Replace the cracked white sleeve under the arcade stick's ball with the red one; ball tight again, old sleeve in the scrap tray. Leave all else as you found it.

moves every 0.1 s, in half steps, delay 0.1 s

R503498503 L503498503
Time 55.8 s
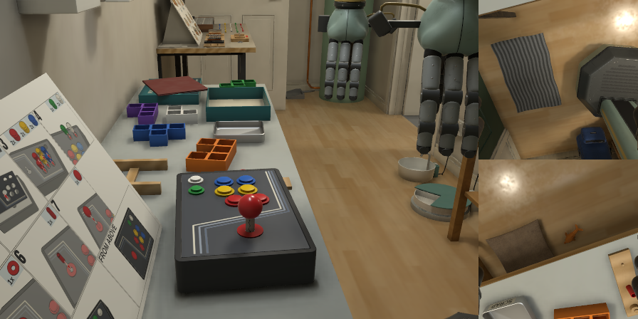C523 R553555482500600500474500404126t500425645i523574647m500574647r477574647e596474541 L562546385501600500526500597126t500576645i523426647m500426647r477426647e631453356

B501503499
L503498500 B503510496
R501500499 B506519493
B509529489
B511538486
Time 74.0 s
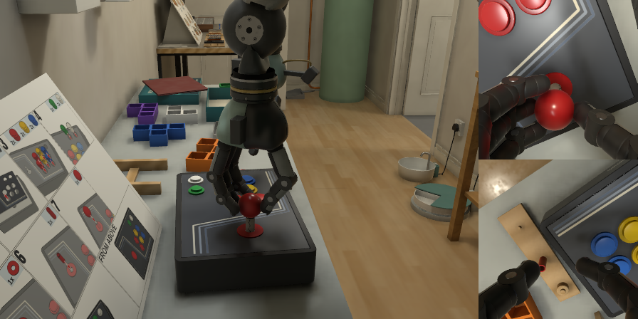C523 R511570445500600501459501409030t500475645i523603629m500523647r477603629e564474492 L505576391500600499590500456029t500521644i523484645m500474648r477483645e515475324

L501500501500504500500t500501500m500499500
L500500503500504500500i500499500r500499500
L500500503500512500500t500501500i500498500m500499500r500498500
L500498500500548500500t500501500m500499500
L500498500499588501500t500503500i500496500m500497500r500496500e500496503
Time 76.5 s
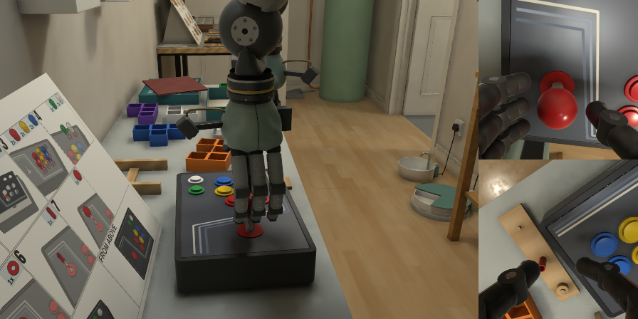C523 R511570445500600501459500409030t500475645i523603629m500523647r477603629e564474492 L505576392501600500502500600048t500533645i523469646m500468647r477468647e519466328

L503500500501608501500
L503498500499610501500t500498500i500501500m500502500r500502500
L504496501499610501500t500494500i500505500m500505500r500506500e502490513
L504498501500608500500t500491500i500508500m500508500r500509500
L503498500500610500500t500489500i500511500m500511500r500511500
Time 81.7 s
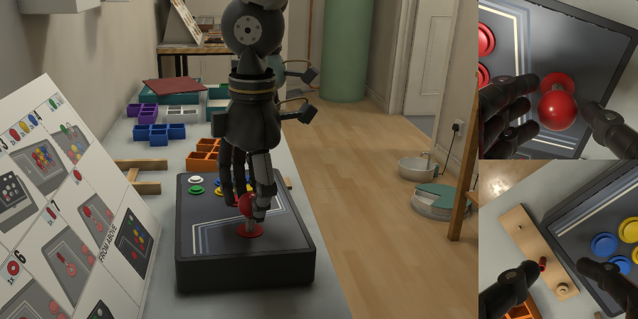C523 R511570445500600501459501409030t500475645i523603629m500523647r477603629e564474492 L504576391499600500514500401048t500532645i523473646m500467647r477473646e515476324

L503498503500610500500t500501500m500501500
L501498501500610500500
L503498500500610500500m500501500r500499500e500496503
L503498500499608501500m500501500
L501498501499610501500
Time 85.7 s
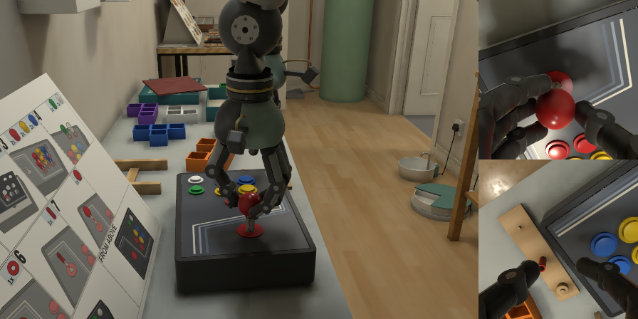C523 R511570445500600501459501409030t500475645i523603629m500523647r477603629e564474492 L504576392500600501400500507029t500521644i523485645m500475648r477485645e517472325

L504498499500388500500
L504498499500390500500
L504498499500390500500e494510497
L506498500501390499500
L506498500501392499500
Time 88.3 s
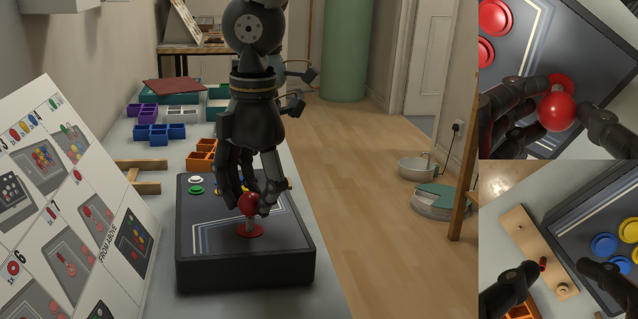C523 R511570445500600501459501409030t500475645i523603629m500523647r477603629e564474492 L504576391499600500544500410036t500525645i523483646m500472648r477483645e515476324

L503498500500610500500t500512500m500496499r500488501
L503498500500610500500t500506500i500492500m500499499e501494504
L501498501499610501500t500501500r500496501
L501498501499608501500i500498500e500496506
L501498501499610501500
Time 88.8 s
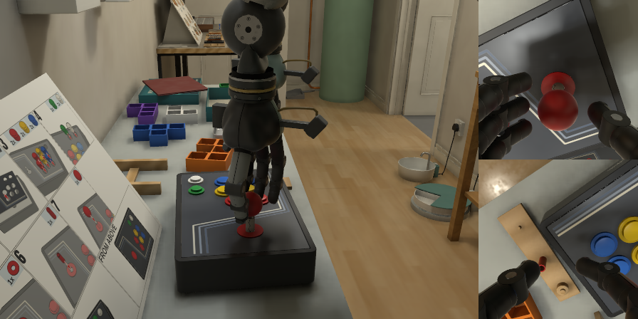C523 R511570445500600501459501409030t500475645i523603629m500523647r477603629e564474492 L504576391499600500454500411050t500535645i523469646m500468647r477470646e515474324

L503498500500610500500m500501500
L504498501500610500500e502494507
L503498503499610501500
L501498501499608501500e499496507
L501498501500610500500
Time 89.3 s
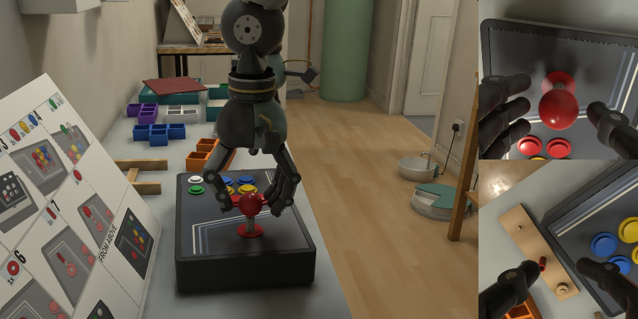C523 R511570445500600501459501409030t500475645i523603629m500523647r477603629e564474492 L504576392500600501400500504048t500534645i523469646m500468647r477469647e516472325

L504498501500608500500
L504498501499610501500
L504498501499610501500t500499500i500501500m500502500r500502500e500494508
L504498501500610500500t500495500i500505500m500506500r500505500
L503498500500608500500t500492500i500508500m500509500r500509500
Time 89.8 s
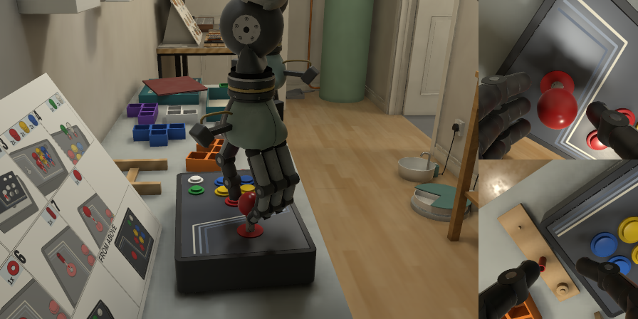C523 R511570445500600501459501409030t500475645i523603629m500523647r477603629e564474492 L504576392500600501452500588047t500533645i523469646m500469647r477470647e517470326

L503498500499610501500t500489500i500511500m500511500r500511500
L503498503499602501500t500489500i500506500m500506500r500505500e500494508
L504498504500562500500t500495500i500505500m500501499r500505500
L503498506500512500500t500499500i500499500m500504499r500501500
L500498503500454500500t500497499i500502500m500508498r500503499
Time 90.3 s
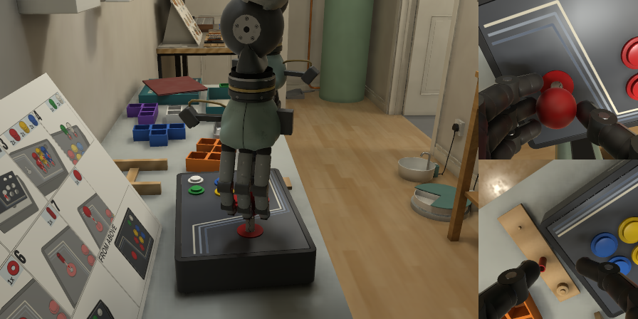C523 R511570445500600501459501409030t500475645i523603629m500523647r477603629e564474492 L505576392501600500527500596032t500523645i523479646m500474648r477479647e518468328

L500496503500412500500t500493497i500503499m500511497r500504498
L501496501501394501500t500492497i500504499m500511497r500505498
L501496501501390501500t500491497i500505499m500512497r500505499e493514493
L501496501500388500500
L500498500501390499500m500513497
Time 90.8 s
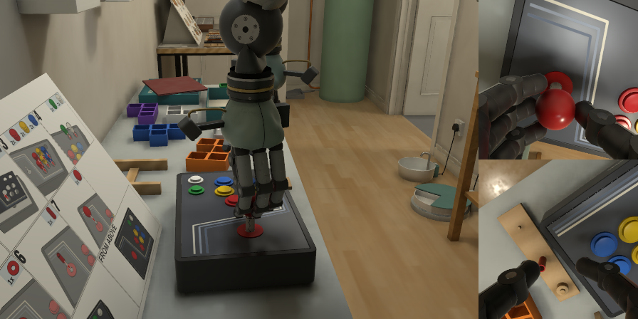C523 R511570445500600501459501409030t500475645i523603629m500523647r477603629e564474492 L504576392500600501446500584029t500521644i523483646m500475647r477485645e517470326

L503496500500388500500
L503496500500388500500m500514497r500501500e494512494
L503498500500390500500i500501500
L504498499500390500500
L504498499500390500500e494512494
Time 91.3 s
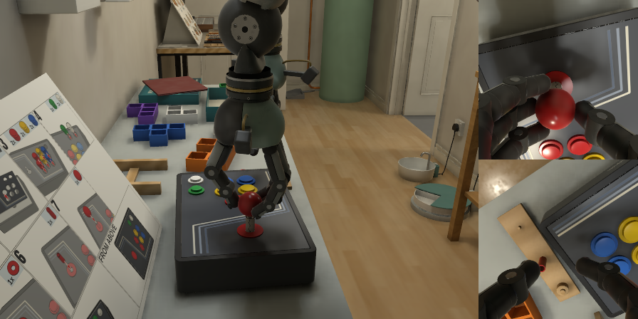C523 R511570445500600501459501409030t500475645i523603629m500523647r477603629e564474492 L504576391500600500400500497029t500522644i523485645m500475648r477487645e516472325

L504498499500390500500
L504498499500390500500
L504498499500390500500
L506498500500390500500e494512497
L506498500500390500500
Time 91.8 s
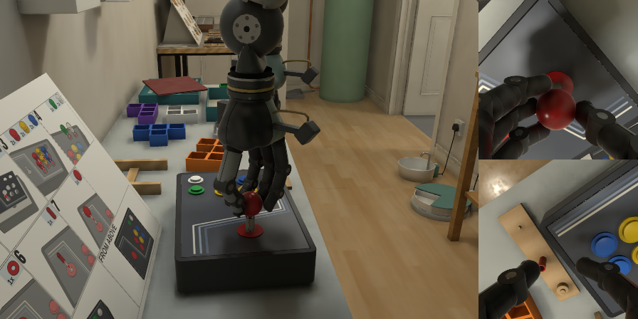C523 R511570445500600501459501409030t500475645i523603629m500523647r477603629e564474492 L504576391500600500443500418029t500522644i523485645m500476648r477487645e516474324

L506498500500390500500
L506498500501390501500
L507496501501390501500e494510497
L506496503500388500500
L504496501501390499500
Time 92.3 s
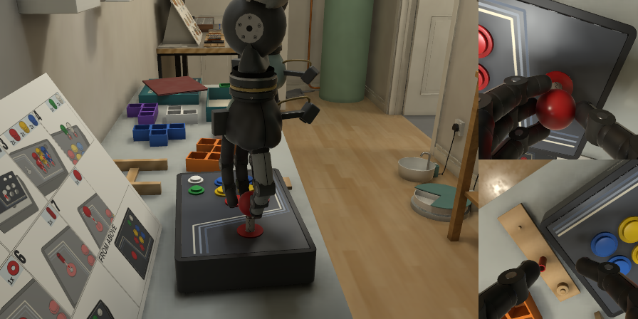C523 R511570445500600501459501409030t500475645i523603629m500523647r477603629e564474492 L505576391499600500550500413029t500522644i523485645m500476648r477487645e514476323

L504496501500396500500
L504492501500436500500e503490506
L504492501500478500500e506484506
L504494501t500493498
Lt500496500i500498501m500511497r500498501
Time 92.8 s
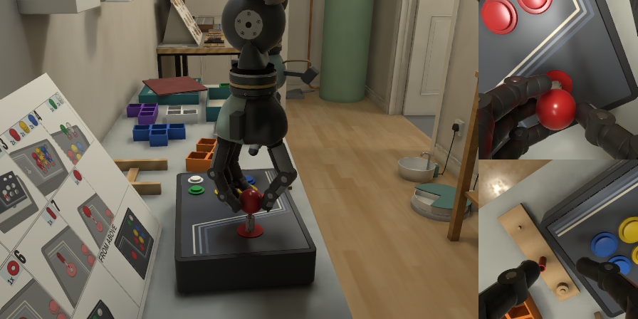C523 R511570445500600501459501409030t500475645i523603629m500523647r477603629e564474492 L505575391500600499590500457029t500522644i523485645m500476648r477487645e515474324

Lt500497500i500497501m500510497
hold
L503496500
L503488500t500495498m500508498r500499500
L503478500
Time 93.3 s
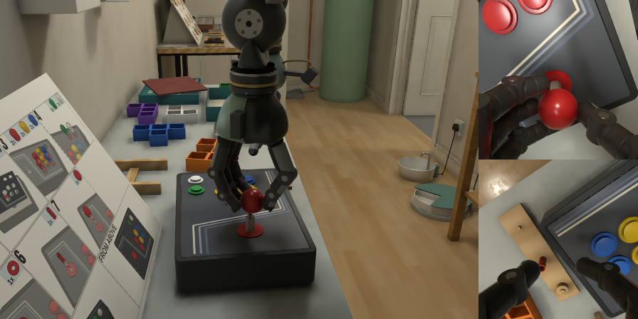C523 R511570445500600501459501409030t500475645i523603629m500523647r477603629e564474492 L505574391500600499590499457029t500524645i523483646m500477647r477485646e516474324

L503468500
L503460503
L503462503
L503468500
L503480500
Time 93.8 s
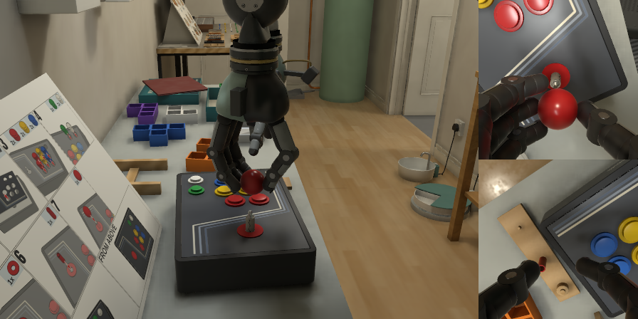C523 R511570445500600501459501409030t500475645i523603629m500523647r477603629e564474492 L505566391500600500590500457029t500524645i523483646m500477647r477484646e519470322

hold
hold
hold
B500500504
B500500515
